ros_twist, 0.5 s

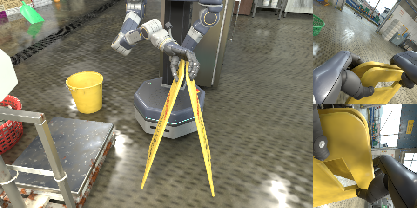R 630 200 720, 67 27 -70, -18 96 20, 37, tips 15 19 124, 21 71 125, 5 71 125, -13 69 122, -27 68 109. L 502 178 697, 92 17 -35, 18 -98 -1, 49, tips 14 -14 125, 20 -75 125, 4 -80 125, -12 -84 122, -28 -87 109. Camera 1360 320 1108, -78 -24 -57, -31 95 1

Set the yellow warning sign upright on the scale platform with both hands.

right_twist: {linear: {x: 0.004, y: -0.193, z: 0.094}, angular: {x: -0.01, y: -0.01, z: -0.48}}
right_gripper: {position: 0.022}
right_thumb: {thumb_x: 0.000, thumb_y: 0.000, thumb_z: 0.000}
right_index: {index_x: 0.000, index_y: 0.000, index_z: 0.000}
right_middle: {middle_x: 0.000, middle_y: 0.000, middle_z: 0.000}
right_ring: {ring_x: 0.000, ring_y: 0.000, ring_z: 0.000}
right_little: {little_x: 0.000, little_y: 0.000, little_z: 0.000}
left_twist: {linear: {x: -0.001, y: -0.131, z: 0.092}, angular: {x: 0.00, y: -0.01, z: -0.47}}
left_gripper: {position: 0.034}
left_thumb: {thumb_x: 0.003, thumb_y: 0.000, thumb_z: 0.000}
left_index: {index_x: 0.000, index_y: 0.000, index_z: 0.000}
left_middle: {middle_x: 0.000, middle_y: 0.000, middle_z: 0.000}
left_ring: {ring_x: 0.000, ring_y: 0.000, ring_z: 0.000}
left_little: {little_x: 0.000, little_y: 0.003, little_z: 0.001}
